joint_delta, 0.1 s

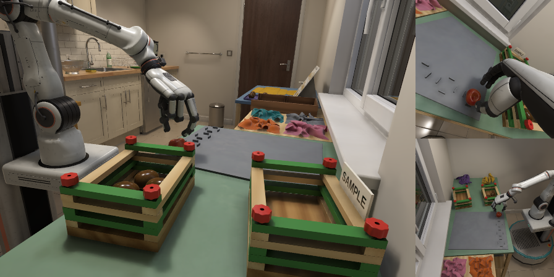R joints -3 -20 129 -29 42 17, 510 -1 102, 0 -1 -100, 97 -25 0, 54, tips 21 29 177, 34 104 178, 9 104 178, -14 57 94, -31 55 84. Torso joints 348. Base. Camera 765 -777 347, -18 93 -32, 98 20 4

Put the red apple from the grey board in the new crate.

R497503510506484512501t500500500i500500500m500499500r500500500l501500499 B500500500
